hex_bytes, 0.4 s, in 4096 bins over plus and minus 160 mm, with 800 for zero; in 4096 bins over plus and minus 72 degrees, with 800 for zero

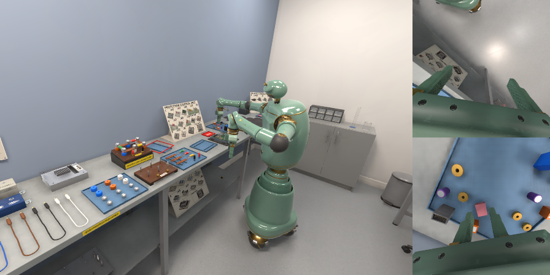R 170 583 1954, 0 100 0, 20 0 -98, 32. L 181 504 1066, -1 100 0, -7 0 -100, 110. Base. Camera 627, 2 37 93, 100 -7 0

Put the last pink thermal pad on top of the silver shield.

7FB80585F800800800B67800800800800800800000800800800
